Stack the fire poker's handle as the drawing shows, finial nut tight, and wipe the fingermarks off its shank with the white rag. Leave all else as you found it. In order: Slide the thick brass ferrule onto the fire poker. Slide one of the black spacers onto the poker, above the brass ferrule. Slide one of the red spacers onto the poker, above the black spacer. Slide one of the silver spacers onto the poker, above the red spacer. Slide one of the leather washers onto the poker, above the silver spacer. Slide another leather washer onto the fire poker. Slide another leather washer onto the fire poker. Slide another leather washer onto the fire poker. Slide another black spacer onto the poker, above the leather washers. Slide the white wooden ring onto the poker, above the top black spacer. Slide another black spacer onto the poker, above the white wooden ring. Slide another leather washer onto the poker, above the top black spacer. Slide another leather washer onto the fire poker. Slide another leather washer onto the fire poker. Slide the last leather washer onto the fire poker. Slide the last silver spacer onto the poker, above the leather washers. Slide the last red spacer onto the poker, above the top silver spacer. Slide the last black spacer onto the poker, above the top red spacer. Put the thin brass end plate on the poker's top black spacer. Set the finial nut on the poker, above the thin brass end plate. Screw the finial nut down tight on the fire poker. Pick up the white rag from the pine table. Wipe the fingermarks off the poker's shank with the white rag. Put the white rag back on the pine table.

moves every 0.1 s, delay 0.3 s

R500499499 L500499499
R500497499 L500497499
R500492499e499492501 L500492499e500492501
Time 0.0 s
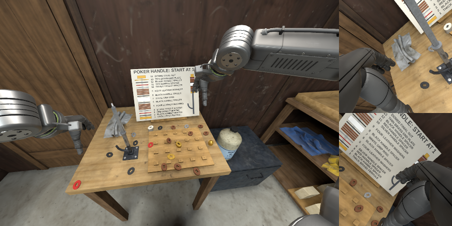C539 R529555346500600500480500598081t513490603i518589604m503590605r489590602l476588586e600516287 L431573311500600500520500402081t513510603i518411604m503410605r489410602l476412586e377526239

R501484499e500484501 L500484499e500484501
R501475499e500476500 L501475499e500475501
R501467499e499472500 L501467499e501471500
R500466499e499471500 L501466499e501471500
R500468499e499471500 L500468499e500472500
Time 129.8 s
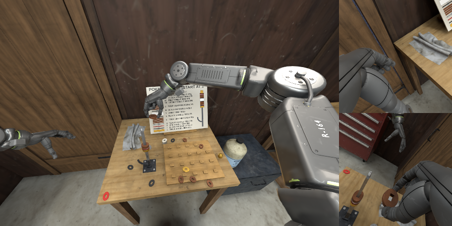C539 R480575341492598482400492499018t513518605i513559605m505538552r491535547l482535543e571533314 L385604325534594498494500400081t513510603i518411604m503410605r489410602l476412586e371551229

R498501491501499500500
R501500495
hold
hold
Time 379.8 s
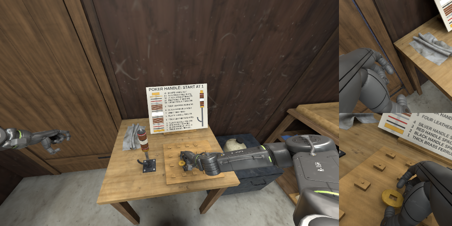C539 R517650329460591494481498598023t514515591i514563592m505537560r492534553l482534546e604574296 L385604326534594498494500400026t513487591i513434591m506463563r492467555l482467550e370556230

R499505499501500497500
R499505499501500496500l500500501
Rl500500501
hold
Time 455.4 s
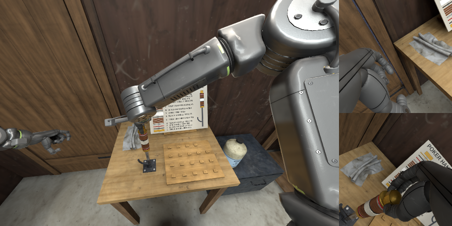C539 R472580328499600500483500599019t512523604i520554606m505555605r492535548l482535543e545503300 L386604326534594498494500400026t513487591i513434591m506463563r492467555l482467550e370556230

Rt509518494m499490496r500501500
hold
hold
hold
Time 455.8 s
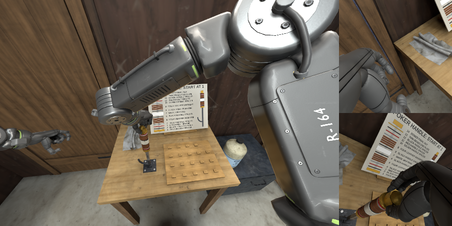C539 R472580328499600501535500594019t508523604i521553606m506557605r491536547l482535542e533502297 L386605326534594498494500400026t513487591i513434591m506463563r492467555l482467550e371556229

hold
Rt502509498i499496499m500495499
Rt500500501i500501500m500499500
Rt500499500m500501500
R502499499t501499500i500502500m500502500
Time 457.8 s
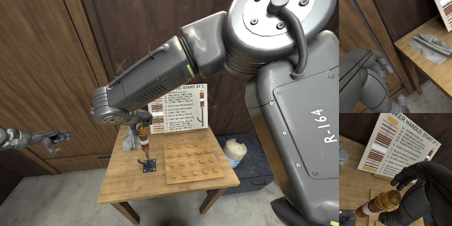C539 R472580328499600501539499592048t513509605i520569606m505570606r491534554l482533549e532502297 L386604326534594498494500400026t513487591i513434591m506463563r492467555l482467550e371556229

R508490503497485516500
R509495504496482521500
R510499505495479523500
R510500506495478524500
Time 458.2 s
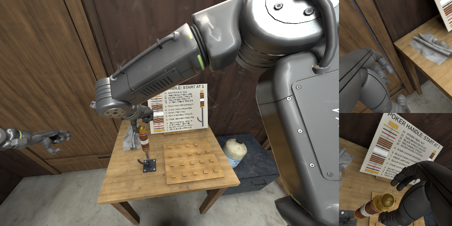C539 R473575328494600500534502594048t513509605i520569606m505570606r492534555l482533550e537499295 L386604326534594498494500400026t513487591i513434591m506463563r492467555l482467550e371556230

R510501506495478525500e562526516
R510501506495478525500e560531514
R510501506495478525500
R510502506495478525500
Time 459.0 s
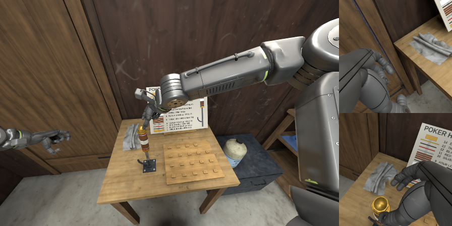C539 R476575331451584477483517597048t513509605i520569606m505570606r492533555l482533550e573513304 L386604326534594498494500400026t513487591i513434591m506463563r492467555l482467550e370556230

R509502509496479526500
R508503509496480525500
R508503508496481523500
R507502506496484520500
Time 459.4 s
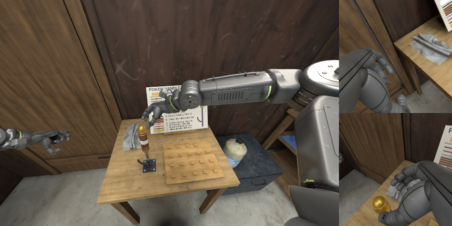C539 R478575333439567458455514588048t513509605i520569606m505570606r492533555l482533550e586531307 L385604326534594498494500400026t513487591i513434591m506463563r492467555l482467550e370556229

R505501504497488515500
R503500502498492511500
R502500500
R501500499499498503500
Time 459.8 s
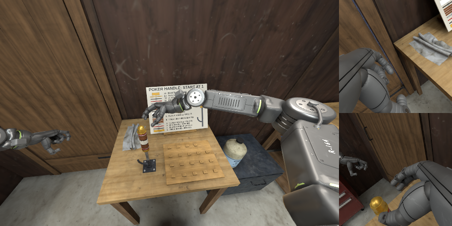C539 R480575335435550443435504576048t513509605i520569606m505570606r492533555l482533550e591554309 L385604326534594498494500400026t513487591i513434591m506463563r492467555l482467550e370556229

hold
hold
R501499499
hold
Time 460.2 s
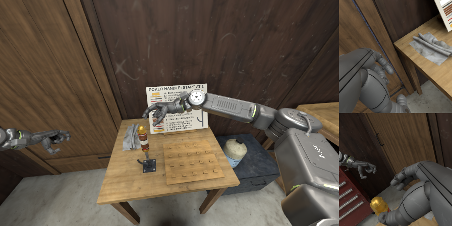C539 R480575335435543438430499572048t513509605i520569606m505570606r492533555l482533550e590561309 L386604326534594498494500400026t513487591i513434591m506463563r492467555l482467550e370556229

Rt499499500i499501500m500499499
Rt500495500i498506500m499491496
Rt500488500i496513500m499475483
Rt500484499i495516499m500470468
Rt500485499i495513498m500479466
Ri496506498
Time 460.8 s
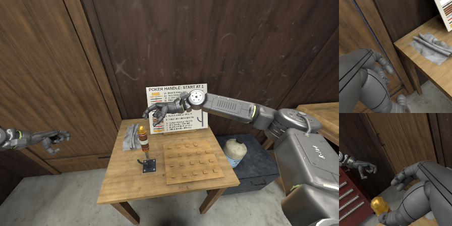C539 R480575335435543437430499572049t513508605i519571606m505567604r492533555l482533550e590561309 L386604326534594498494500400026t513487591i513434591m506463563r492467555l482467550e370556229

Rt500496499i498502499m501498491
Rm501499495
Rm500500496
hold
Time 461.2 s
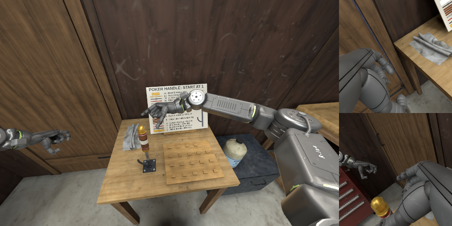C539 R480575335435543437430499572059t513491603i514588604m505537568r492533555l482533550e590561309 L386604326534594498494500400026t513487591i513434591m506463563r492467555l482467550e370556229

hold
Rt500502501i500499500
R500500498t500511502i500494501
R499500497t500516501i500489500
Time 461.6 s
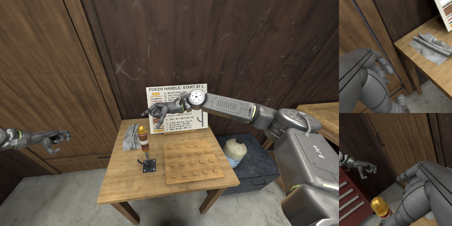C539 R480575335435543437430499572060t512489603i513587604m505537562r492533555l482533550e590561309 L386604326534594498494500400026t513487591i513434591m506463563r492467555l482467550e370556229

R498502496i499491499
R496503494t500509500i500494499
R494504493t500505500i500493500
R493504492t500506500i500495500
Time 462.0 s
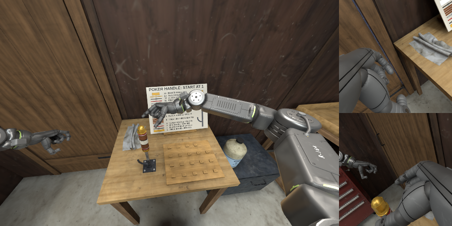C539 R480575335435543437430499572042t513502605i513577607m505537562r492533555l482533550e590561309 L386604326534594498494500400026t513487591i513434591m506463563r492467555l482467550e370556229

R492505491i500496500
R492506491i500497500
R492506491t500504500i500495500
R492505491t500501500i500498500
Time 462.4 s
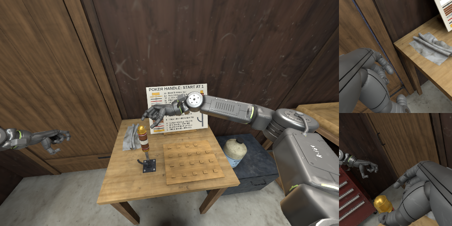C539 R478577333435543437430499571031t513510605i513569606m505537562r492533555l482533550e590561310 L386604326534594498494500400026t513487591i513434591m506463563r492467555l482467550e370556229

R492505491
R492505491i500501500
R493505491e495498503
R493505491e495497503
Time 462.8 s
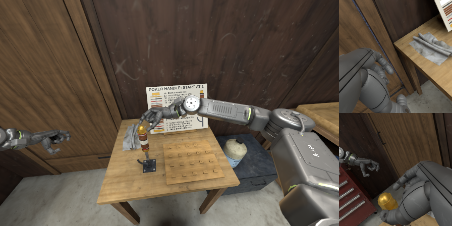C539 R475579331435543437430499572026t513513605i513566606m505537562r492533555l482533550e588562310 L386604326534594498494500400026t513487591i513434591m506463563r492467555l482467550e370556229

R494504492
R495503493
R496502494
R498502495
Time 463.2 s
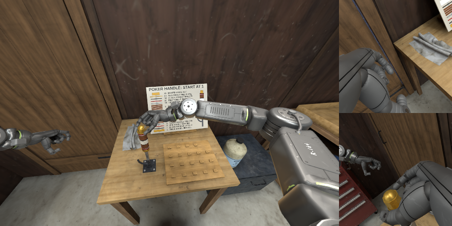C539 R472581328435543437430499571027t513512605i513566606m505537562r492533555l482533550e587561311 L386604326534594498494500400026t513487591i513434591m506463563r492467555l482467550e370556229

hold
hold
hold
hold
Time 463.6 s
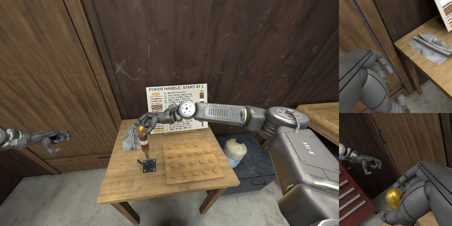C539 R471582327435543437430499572027t513512605i513566606m505537562r492533555l482533550e586561312 L386604326534594498494500400026t513487591i513434591m506463563r492467555l482467550e370556229

Rt500505500i500495500
hold
Rt500505500i500494500
R501499499t500504500i500494500
Rt500504500i500494500
Rt500504500i500494500
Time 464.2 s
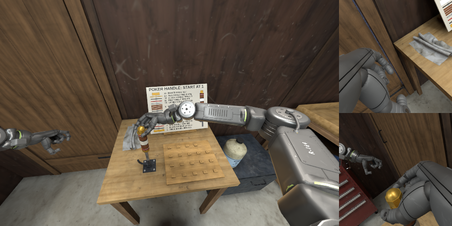C539 R471582326435543437430499572022t513515605i513563606m505537562r492533555l482533550e586561312 L386604326534594498494500400026t513487591i513434591m506463563r492467555l482467550e370556229

Rt500504500i500494500
Rt500505500i500494500
Rt500505500i501493500
Rt500499500i501493500
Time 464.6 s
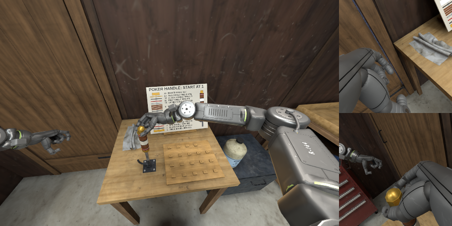C539 R471582326435543437430499572014t513520605i513556606m505537562r492533555l482533550e586561312 L386604326534594498494500400026t513487591i513434591m506463563r492467555l482467550e370556229

Rt500508498i501491497
Rt502522492i503480490m500500498r500500498l500500498
Rt504535485i506472483m500500497
Rt504536483i504472483r500500497l501500498
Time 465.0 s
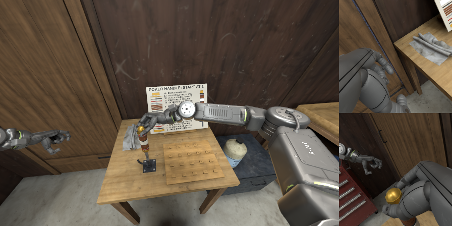C539 R471582326435543437430499572010t513522605i513551607m505537562r492533555l482533550e586561312 L386604326534594498494500400026t513487591i513434591m506463563r492467555l482467550e370556229

R501499499500503500500i502475485m500500498l501501498
R502499499500508500500i504476485m500500498r500500498
R502499499500514500500t504532485m501500498r500500498l500500498
R502499499500518500500r500500498l500500498
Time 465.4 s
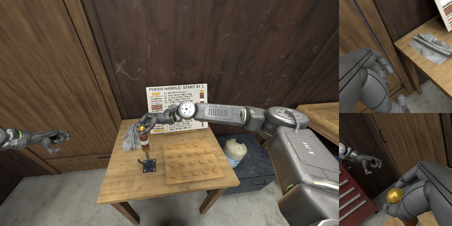C539 R471582326435543437430499571004t513525604i515545603m505538558r492533553l482533548e586561312 L386604326534594498494500400026t513487591i513434591m506463563r492467555l482467550e370556229

R502499498500520501500
R503498497500520501500i504478487m500498500r500500498l500501498
R505498498500519501500
R506498500501518499500
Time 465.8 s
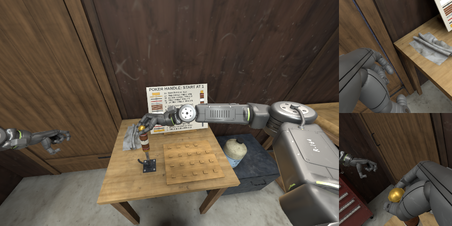C539 R470582326428543445439500579003t514527603i515543603m505540554r492533551l482534545e587554312 L386604326534594498494500400026t513487591i513434591m506463563r492467555l482467550e371556229

R506499500501516499500t503531485m500498500r500501499l500501499
R505499500501514499500
R504499499501513499500
R504499499501513499500
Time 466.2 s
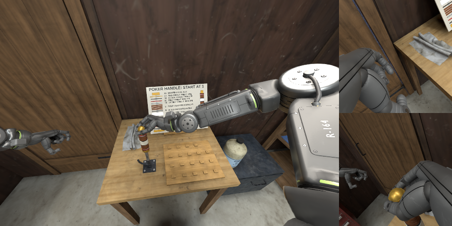C539 R470582326418541459455499589002t514527603i515543603m505540553r492533549l482535544e579528309 L386605325534594498494500400026t513487591i513434591m506463563r492467555l482467550e371556229

R503499499500513499500t504530485r500501499
R503499499500513500500
R503499499500513500500
R503499499501512500500
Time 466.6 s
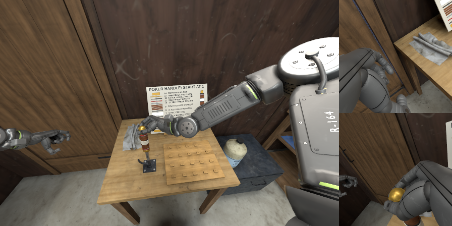C539 R470582327414542471468499595002t514527603i515544603m505540553r492534548l482535543e572518308 L386604326534594498494500400026t513487591i513434591m506463563r492467555l482467550e371556229

R503499499501509499500
hold
hold
R503499499500502500500
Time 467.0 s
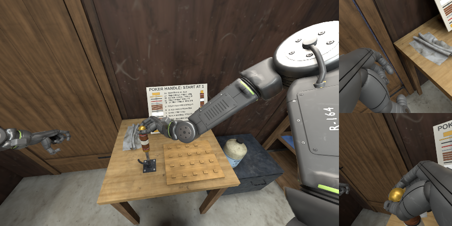C539 R470582327411541482480499598002t514527603i515544603m505540553r492535547l482535543e566513306 L386604326534594498494500400026t513487591i513434591m506463563r492467555l482467550e371556229

R503499499500502500500
hold
hold
hold
Rt502516494i502488494m500499500
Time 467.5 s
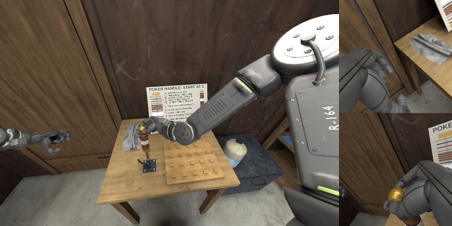C539 R470582327410542486484499599002t514527603i515544603m505540553r492535547l482535543e564511306 L386604326534594498494500400026t513487591i513434591m506463563r492467555l482467550e371556229

Rt499500500i500499500m500500501
Rt500499500i499501500
Rt500499500i497501500
Rt500499499i499500499
Rt500498500i499502500
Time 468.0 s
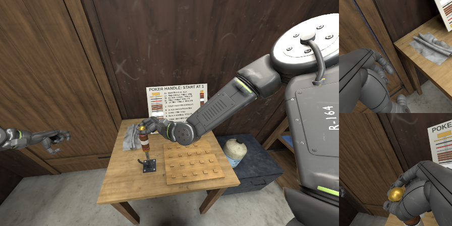C539 R470582327410542486485499599005t514526604i517546604m505540553r492535547l482535543e563511306 L386604326534594498494500400026t513487591i513434591m506463563r492467555l482467550e371556229

Rt499491501i498512501m500500502r500499503l500498502
Rt499484501i498522501m500498505l500499502
Rt499488501i498517501m500496505r500499506l500499503
Rt499494500m500499504
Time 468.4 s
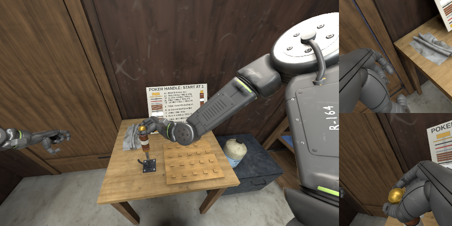C539 R470582328410542487485499599009t514523603i515549604m505540554r492535547l482535543e563511306 L386604326534594498494500400026t513487591i513434591m506463563r492467555l482467550e370556229

Rm500500502l501498503
Rt500501500m500500502r500500502l501499503
Rm500500503l501499502
Rm500500503r500500501l500500502
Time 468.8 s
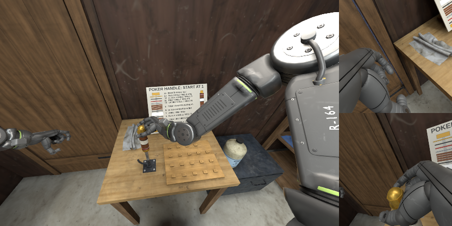C539 R470582328410542487485499599030t513510604i513568605m505537559r492534553l482534546e563511306 L386604326534594498494500400026t513487591i513434591m506463563r492467555l482467550e370556229

Rm500500503
Rm500499503
R503499499
R505497500
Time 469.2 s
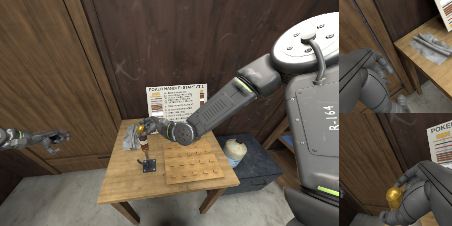C539 R470582328410542487485499599029t513511604i512568605m505537562r492534555l482533549e563511306 L386604326534594498494500400026t513487591i513434591m506463563r492467555l482467550e370556229

R509496500m500500499
R513494501e518502497
R516493501m500500498e524504496
R517492501e526505496
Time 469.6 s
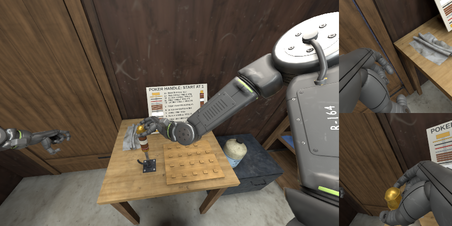C539 R471581328410542487485499599028t513511604i512568605m505536565r492534555l482533550e564511306 L386604326534594498494500400026t513487591i513434591m506463563r492467555l482467550e371556229

R515493501e522504496
R511494501e517504497
R507496500e510503498
hold
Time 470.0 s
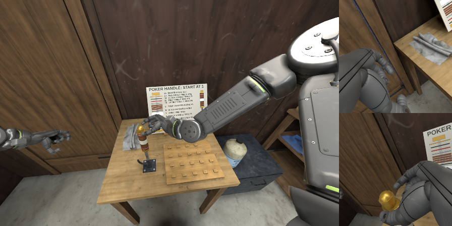C539 R475579328410542487485499599028t513511604i512568605m505536563r492534555l482533550e570511304 L386604326534594498494500400026t513487591i513434591m506463563r492467555l482467550e370556229

hold
hold
hold
R502495499e500497500 L501494499e500495502
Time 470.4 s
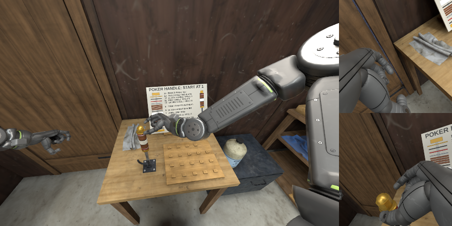C539 R477578329410542487485499599028t513511604i512568605m505536562r492534555l482533550e574512303 L386605326534594498494500400026t513487591i513434591m506463563r492467555l482467550e370556229

R502487499e500489500 L501486499e500487502
R501478499e500480500 L501477499e500479502
R501469499e500472498 L502469499e500474501
R501466499e501470498 L502466499e500472501
R501467499e500470499 L501467499e500471502
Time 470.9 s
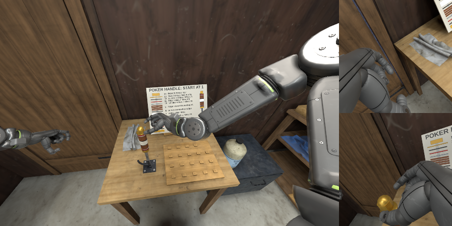C539 R477578328410542487485499599028t513511604i512568605m505536562r492534555l482533550e575513303 L385604326534594498494500400026t513487591i513434591m506463563r492467555l482467550e370557229

R502470499e500471500 L501469499e500471502
R502471499e500472501 L501470500e500471502
R501474499e499474503 L501473500e500472502
R501481499e498481505 L501481499e500476502
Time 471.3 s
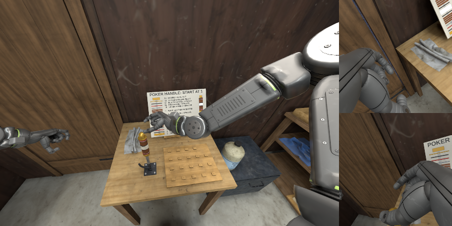C539 R477577329410542487485499599028t513511604i512568605m505536562r492534555l482533550e575512302 L386603326534594498494500400026t513487591i513434591m506463563r492467555l482467550e370557229

Re498490504
L502496499
hold
hold
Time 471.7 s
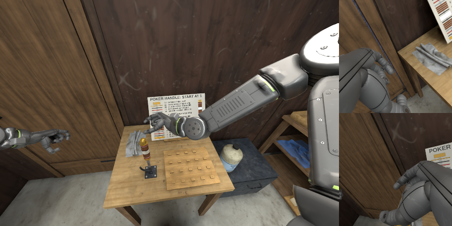C539 R477578329410542487485499599028t513511604i512568605m505536562r492534555l482533550e575513303 L385604326534594498494500400026t513487591i513434591m506463563r492467555l482467550e370557229

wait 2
R501498500501499500500
R499495502502496500500
R498490506504491499500e515512502
R500485511507487498500e526519501
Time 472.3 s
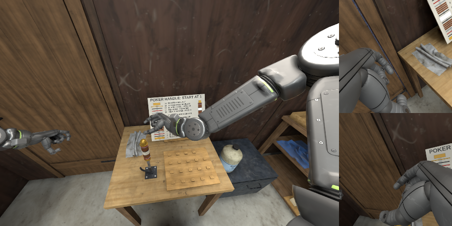C539 R477578328410542487485499599028t513511604i512568605m505536562r492534555l482533550e575512303 L386604326534594498494500400026t513487591i513434591m506463563r492467555l482467550e370556229

R507481519510484495500e535528500
R519478529514482492500e543533496
R536478539518483488500
R557482550520486483500
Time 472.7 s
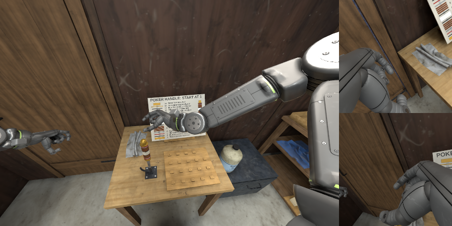C539 R476575331413544480476495597028t513511605i512568605m505536562r492534555l482533550e578515303 L386604326534594498494500400026t513487591i513434591m506463563r492467555l482467550e371556230

R582490558521490478500
R606499560518495473500
R627507556514499470500e547541469
R639513545509503469500e542538466
